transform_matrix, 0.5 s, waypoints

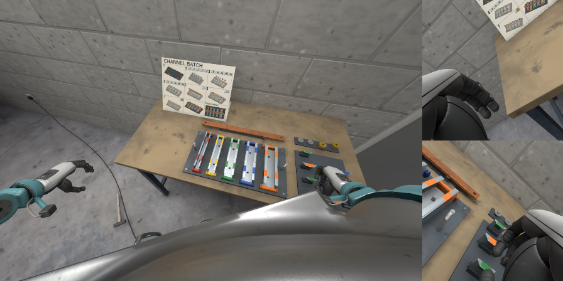R 174 -447 109, 8 -2 -100, 84 -54 7, 11, tips 18 28 106, 17 66 108, 6 43 74. L 401 380 137, 13 -3 -99, -96 26 -14, 50, tips 15 -14 125, 21 -79 126, 4 -79 125. Base. Head -15 55. Camera 109 -18 639, 55 -15 -82, -26 -97 0
right matrix: 0.537 0.840 0.076 0.174 0.843 -0.538 -0.017 -0.447 0.027 0.073 -0.997 0.109; gripper: 0.011; thumb: 0.018 0.028 0.106; index: 0.017 0.066 0.108; middle: 0.006 0.043 0.074
left matrix: -0.263 -0.955 0.135 0.401 -0.965 0.261 -0.033 0.380 -0.004 -0.139 -0.990 0.137; gripper: 0.050; thumb: 0.015 -0.014 0.125; index: 0.021 -0.079 0.126; middle: 0.004 -0.079 0.125
base: 0.000 0.000 0.000
head: -0.261 0.961

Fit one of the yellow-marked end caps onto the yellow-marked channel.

right matrix: 0.546 0.835 0.073 0.141 0.838 -0.545 -0.028 -0.465 0.016 0.077 -0.997 0.055; thumb: 0.018 0.028 0.107
left matrix: -0.263 -0.956 0.134 0.401 -0.965 0.261 -0.032 0.380 -0.004 -0.138 -0.990 0.136; gripper: 0.051; middle: 0.004 -0.080 0.125
